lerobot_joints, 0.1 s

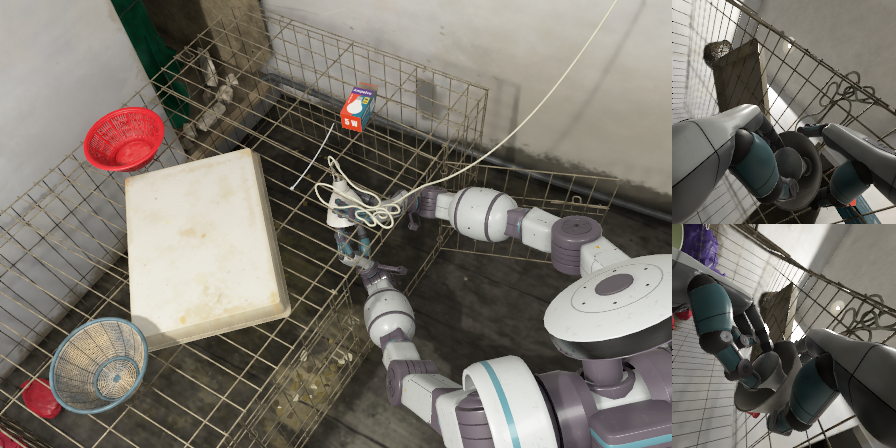R joints 111 -3 -90 40 21 58 -16, 946 359 494, 57 82 4, -72 48 50, 83, tips 20 7 153, 30 116 155, 5 106 154. L joints 74 12 -14 43 41 93 37, 910 366 443, 74 -2 68, 49 -67 -55, 33, tips 21 -21 153, 22 -93 155, 8 -54 83. Torso joints 8. Camera -93 420 1975, 55 -1 -84, -18 -98 -11
{"right_j1.pos": 111.1, "right_j2.pos": -2.6, "right_j3.pos": -90.0, "right_j4.pos": 39.5, "right_j5.pos": 21.2, "right_j6.pos": 57.6, "right_j7.pos": -16.4, "right_grip.pos": 70, "right_thumb_x.pos": 20.5, "right_thumb_y.pos": 7.2, "right_thumb_z.pos": 153.2, "right_index_x.pos": 29.8, "right_index_y.pos": 115.7, "right_index_z.pos": 154.6, "right_middle_x.pos": 5.4, "right_middle_y.pos": 105.6, "right_middle_z.pos": 154.2, "left_j1.pos": 74.4, "left_j2.pos": 11.9, "left_j3.pos": -14.0, "left_j4.pos": 43.5, "left_j5.pos": 41.4, "left_j6.pos": 92.8, "left_j7.pos": 36.8, "left_grip.pos": 27, "left_thumb_x.pos": 20.8, "left_thumb_y.pos": -20.7, "left_thumb_z.pos": 153.0, "left_index_x.pos": 21.6, "left_index_y.pos": -93.2, "left_index_z.pos": 154.6, "left_middle_x.pos": 8.4, "left_middle_y.pos": -54.1, "left_middle_z.pos": 83.2, "t1.pos": 8.5}

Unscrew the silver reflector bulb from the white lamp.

{"right_j1.pos": 111.1, "right_j2.pos": -2.6, "right_j3.pos": -90.0, "right_j4.pos": 39.4, "right_j5.pos": 21.3, "right_j6.pos": 57.8, "right_j7.pos": -16.3, "right_grip.pos": 58, "right_thumb_x.pos": 23.1, "right_thumb_y.pos": 21.6, "right_thumb_z.pos": 153.2, "right_index_x.pos": 29.7, "right_index_y.pos": 105.8, "right_index_z.pos": 155.3, "right_middle_x.pos": 5.6, "right_middle_y.pos": 104.0, "right_middle_z.pos": 153.5, "left_j1.pos": 73.0, "left_j2.pos": 13.4, "left_j3.pos": -17.7, "left_j4.pos": 47.4, "left_j5.pos": 48.5, "left_j6.pos": 86.1, "left_j7.pos": 58.8, "left_grip.pos": 15, "left_thumb_x.pos": 22.9, "left_thumb_y.pos": -30.8, "left_thumb_z.pos": 151.9, "left_index_x.pos": 22.4, "left_index_y.pos": -84.5, "left_index_z.pos": 153.5, "left_middle_x.pos": 8.4, "left_middle_y.pos": -54.5, "left_middle_z.pos": 80.3, "t1.pos": 9.5}
